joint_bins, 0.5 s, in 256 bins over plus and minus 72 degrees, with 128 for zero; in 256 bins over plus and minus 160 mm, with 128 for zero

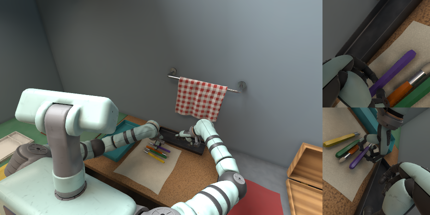R joints 74 47 -51 73 118 -75 -31, 624 -133 878, 14 -1 -99, 14 99 1, 30, tips 13 10 91, 13 69 91, 5 36 62. L joints 64 14 -37 79 59 -111 84, 586 6 810, -17 1 -99, -98 4 17, 6, tips 15 -25 91, 16 -49 92, 5 -38 53. Torso joints 185. Base. Camera -53 -282 1559, 77 34 -55, 42 -91 4

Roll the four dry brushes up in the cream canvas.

128 127 128 128 127 129 128 94 128 128 128 128 128 128 128 128 128 130 130 131 131 134 124 124 85 127 139 129 126 114 128 128 128 132 128 128 128 128
